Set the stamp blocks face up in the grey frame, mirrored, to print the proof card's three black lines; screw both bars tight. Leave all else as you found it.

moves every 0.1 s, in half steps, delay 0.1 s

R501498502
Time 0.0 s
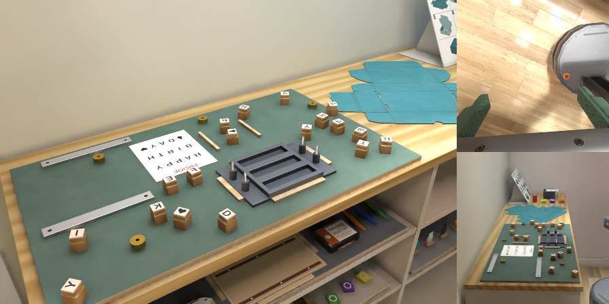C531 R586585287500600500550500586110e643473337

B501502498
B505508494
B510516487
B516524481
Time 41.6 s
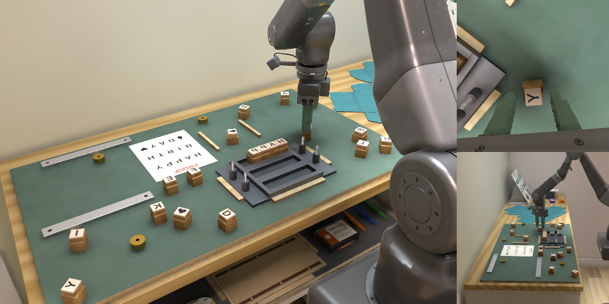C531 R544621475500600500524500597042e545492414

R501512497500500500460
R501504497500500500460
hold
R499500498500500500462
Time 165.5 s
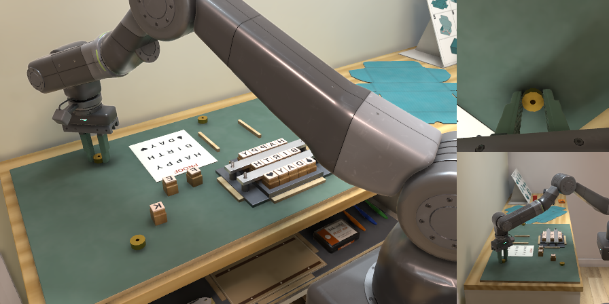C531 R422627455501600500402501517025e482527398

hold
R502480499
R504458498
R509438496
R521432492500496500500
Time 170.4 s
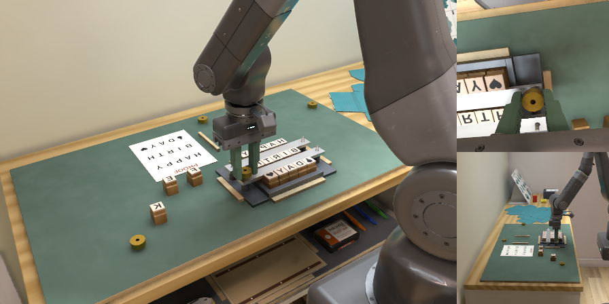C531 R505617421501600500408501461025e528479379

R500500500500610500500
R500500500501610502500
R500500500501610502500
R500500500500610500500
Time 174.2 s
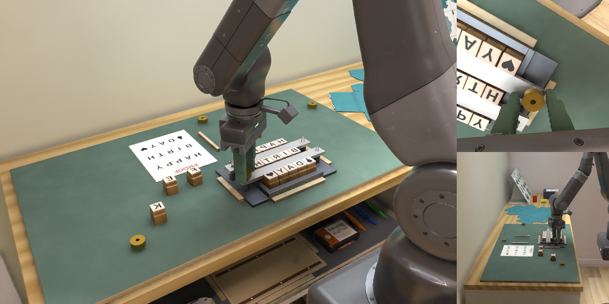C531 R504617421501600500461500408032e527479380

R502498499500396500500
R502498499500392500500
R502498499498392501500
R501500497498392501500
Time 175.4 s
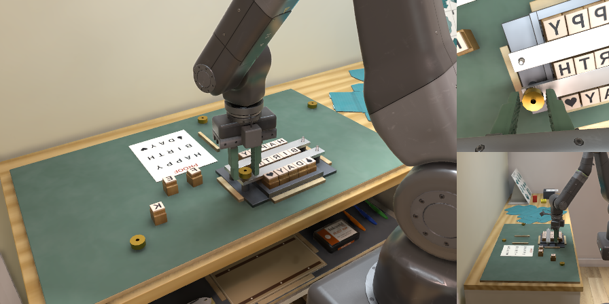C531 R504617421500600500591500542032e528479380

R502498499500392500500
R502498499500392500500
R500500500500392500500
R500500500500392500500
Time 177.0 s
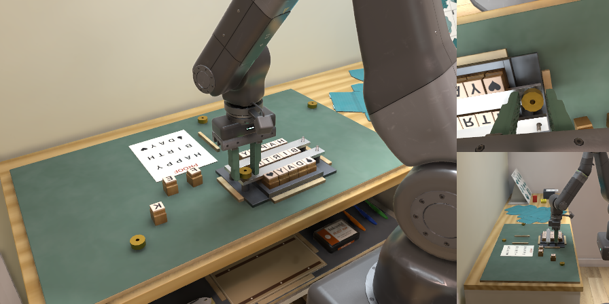C531 R504617421501600500412501452032e527479380

R502498499500498500500
R500500500500500500468
R500500500
hold
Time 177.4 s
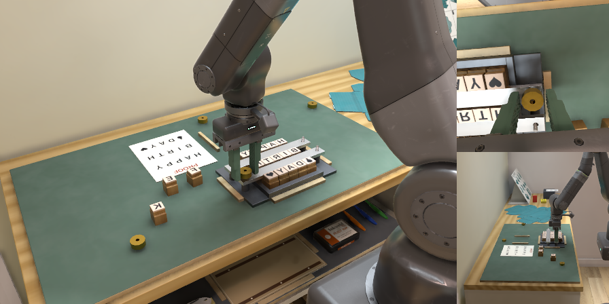C531 R504617421500600500414500449032e528479380

hold
hold
hold
R502498499500508500500
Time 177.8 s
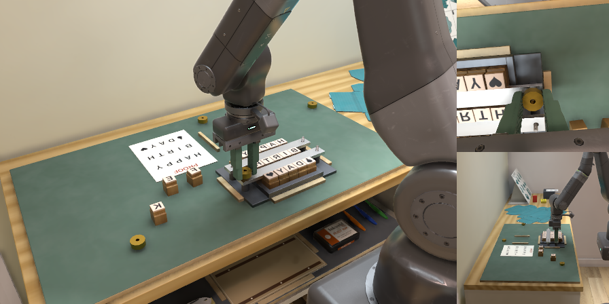C531 R504617421500600500414500449023e528479380

R502500499500546500500
R502500499500586500500
R502500499500604500500
R502500499500608500500
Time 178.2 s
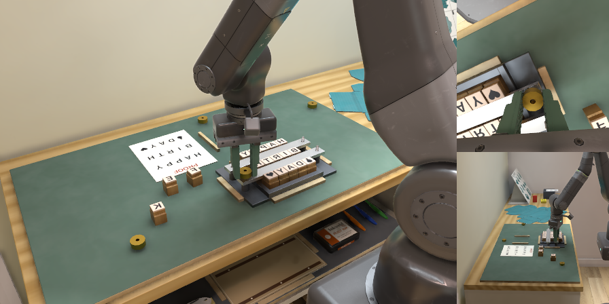C531 R504617421500600500400500490023e528479380

R502500499500608500500
R502500499500608500500
R502500499500608500500
R500500500500608500500
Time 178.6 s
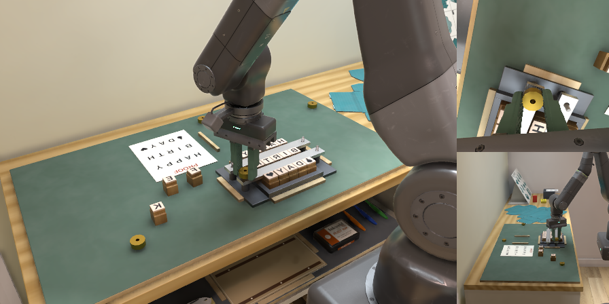C531 R504617421500600500425500566023e527479380

R500500500500608500500
R500500500500608500500
R500500500500608500500
R500500500500608500500
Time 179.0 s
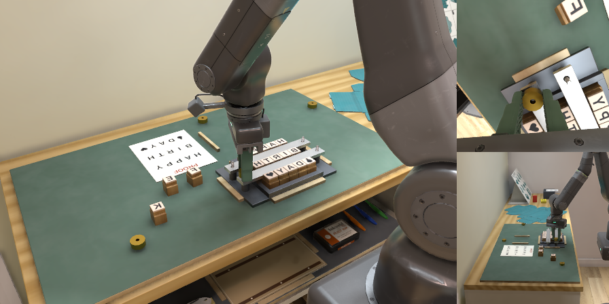C531 R504617421500600500497500600023e527479380

R500500500500608500500
R500498500500608500500
R500498500500608500500
R500500500500608500500
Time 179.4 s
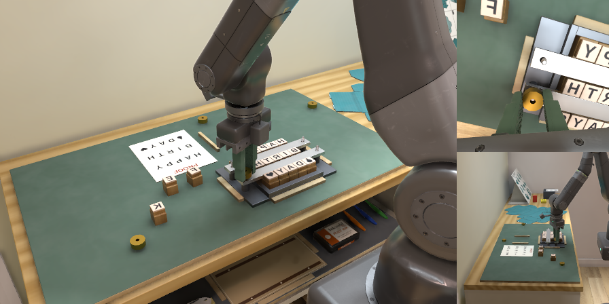C531 R504617421500600500571500571023e528479380

R500500500500608500500
R500500500500608500500
R500500500500608500500
R500498500500608500500
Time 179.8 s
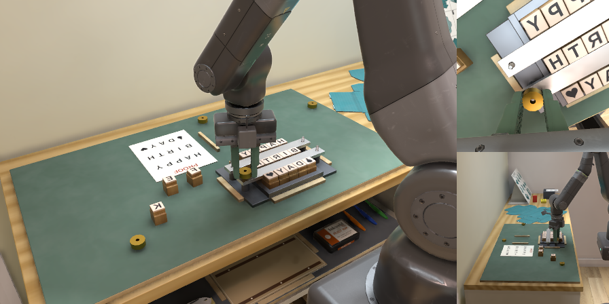C531 R504617421500600500600500497023e528479380

R500500500500608500500
R502500499500608500500
R502500499500608500500
R502500499500608500500
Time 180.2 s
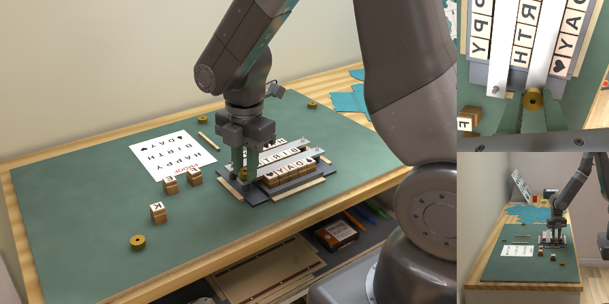C531 R504617421500600500566500425023e528479380

R502500499500608500500
R502500499500608500500
R502500499500608500500
R502500499500602500500
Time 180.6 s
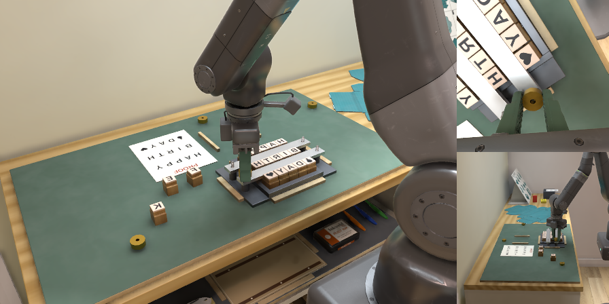C531 R504617421500600500491500400023e527479380

R502498499500564500500
hold
hold
hold
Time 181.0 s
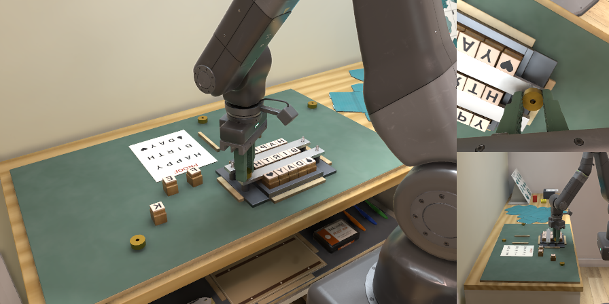C531 R504617421500600500454500411023e527479380

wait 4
R504498498500500500510
R504498498500500500508
hold
R502498499
R500498500500478500500
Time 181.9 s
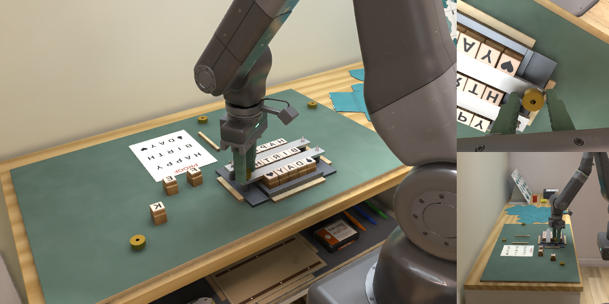C531 R505617421500600500454500411031e528479380

R500500500500436500500
R502500499500406500500
R502500499500396500500
R502498499500396500500
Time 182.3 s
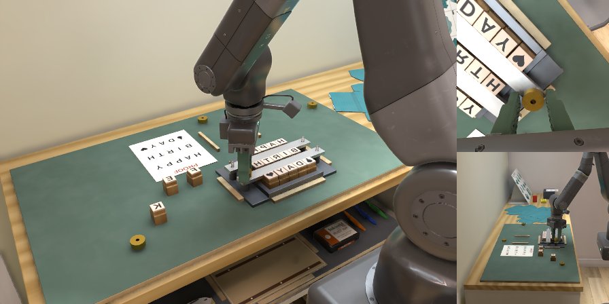C531 R505617421500600500494500400031e528479380

R502498499500396500500
R502498499500396500500
R501500497500396500500
R499500498500396500500
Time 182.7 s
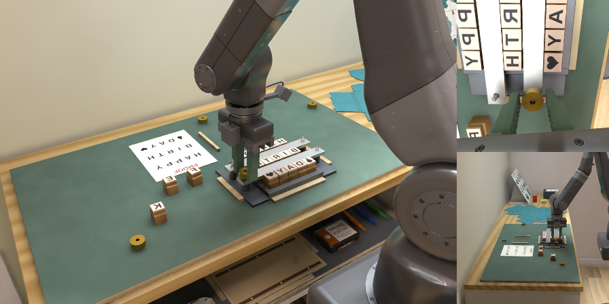C531 R505617421500600500566500425031e528479380

R500500500500398500500
R502498499500398500500
R502498499500396500500
R502498499500396500500
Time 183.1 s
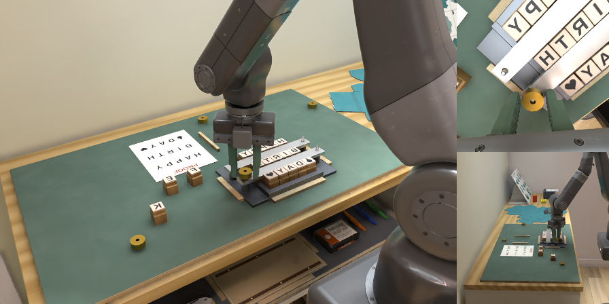C531 R504617421500600500600500494031e528479380

R502500499500396500500
R502500499500396500500
R502500499500396500500
R502498499500396500500
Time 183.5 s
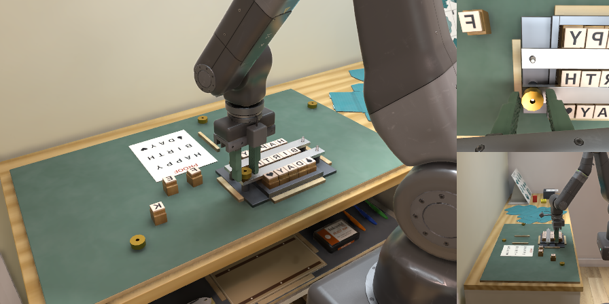C531 R505617421500600500575500566031e528479380

R502498499500396500500
R500498500500396500500
R500500500500396500500
R502500499500396500500
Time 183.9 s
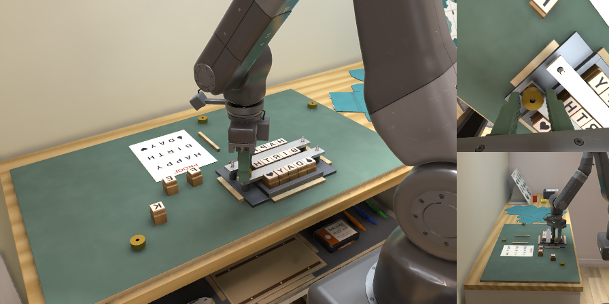C531 R505617421500600500506500600031e528479380

R502498499500398500500
R502498499500398500500
R501500497501396502500
R501500497501396502500
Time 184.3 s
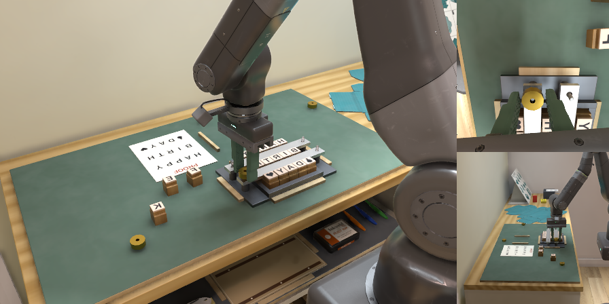C531 R505617421500600499442501581031e527479380

R502498499500396500500
R502498499500396500500
R502500499500396500500
R502500499500420500500
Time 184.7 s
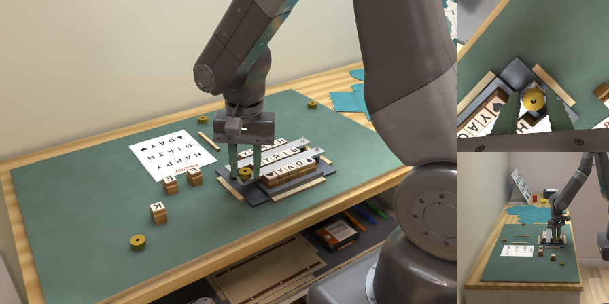C531 R505617421500600500400500506031e528479380

R502498499500462500500
hold
hold
R500500500500500500468
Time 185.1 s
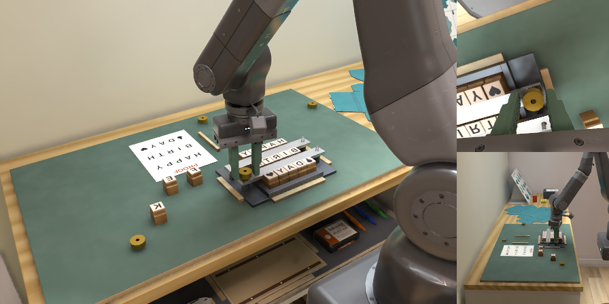C531 R505617421500600500405500470031e528479380

hold
hold
hold
hold
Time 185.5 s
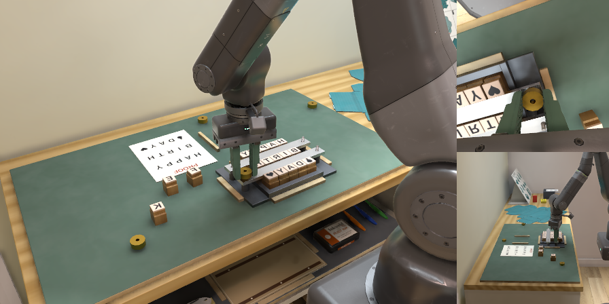C531 R504617421501600500405500470023e527479380

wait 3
R502498499500546500500
R502498499500594500500
R502498499500610500500
R502498499500610500500
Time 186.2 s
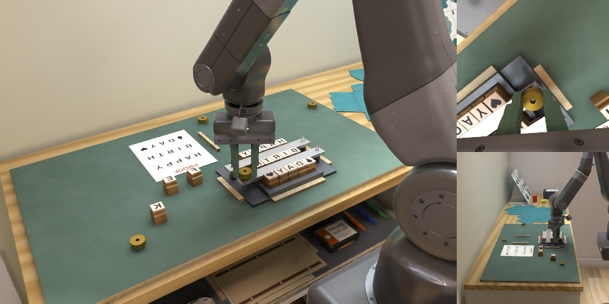C531 R504617421500600500401500514023e527479380

R502498499500610500500
R502498499500610500500
R502498499500610500500
R502498499500610500500
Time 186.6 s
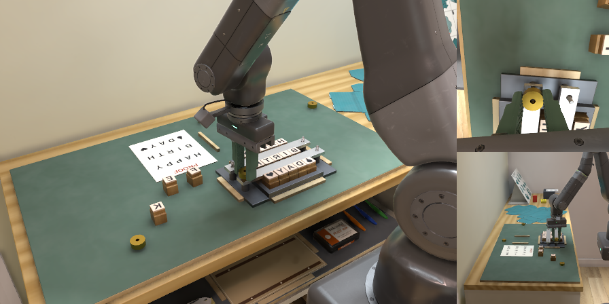C531 R504617421500600499435500576023e528479380

R502498499500610500500
R502498499500610500500
R502498499500610500500
R502498499500612500500
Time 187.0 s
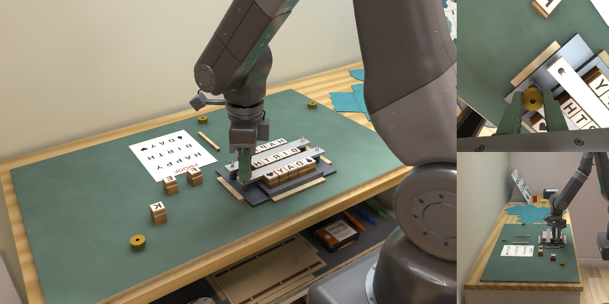C531 R504617421500600500523500597023e528479380

R502498499500612500500
R502498499500602500500
R502498499500564500500
hold
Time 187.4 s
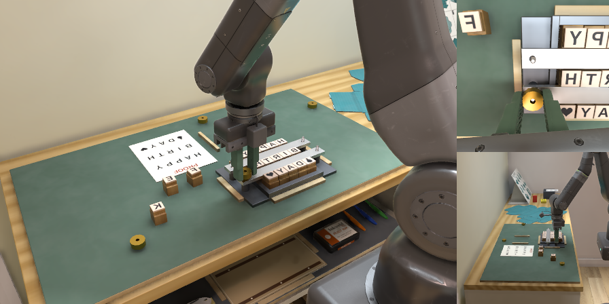C531 R504617421499600500584500554023e528479380

hold
hold
R502498499500540500500
R502498499500580500500
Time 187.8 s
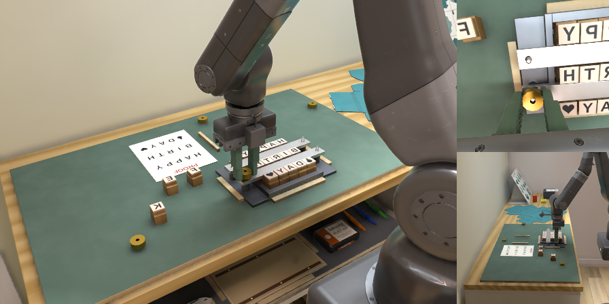C531 R504617421499600500588500547023e528479380

R502498499500594500500
R502498499500596500500
R502498499500596500500
R502498499500596500500
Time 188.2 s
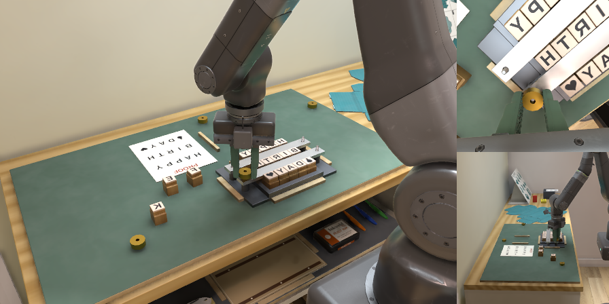C531 R504617421500600500599500487023e528479380

R502498499500596500500
R502498499500588500500
R502498499500556500500
hold
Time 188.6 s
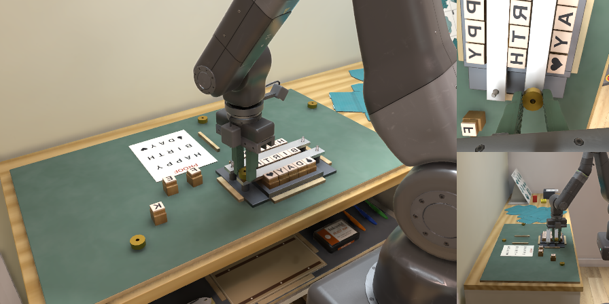C531 R504617421500600501563500422023e527479380

hold
hold
R502498499500542500500
R502498499500582500500
